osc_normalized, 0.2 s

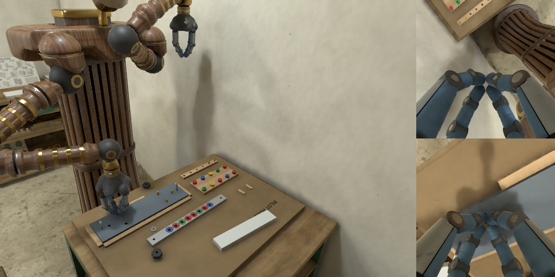R 396 -307 77, 0 0 -100, 100 7 0, 5, tips 0 -11 179, 12 0 179, 0 13 179, -12 0 179. L 289 252 622, 0 0 -100, 0 -100 0, 10, tips 0 14 179, 14 0 178, 0 -15 179, -14 1 178. Base. Camera 1161 -811 867, -49 74 -46, 82 57 4

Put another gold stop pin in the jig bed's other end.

[0.001, 0.001, -0.053, 0.000, 0.000, 0.000, 1.00, 0.000, 0.000, 0.000, 0.000, 0.000, 0.000, 0.000, 0.000, 0.000, 0.000, 0.000, 0.000, 0.000, 0.000, 0.000, 0.000, 0.000, 0.000, 0.90, 0.000, 0.000, 0.000, 0.000, 0.000, 0.000, 0.000, 0.000, 0.000, 0.000, 0.000, 0.000, 0.000, 0.000, 0.000]
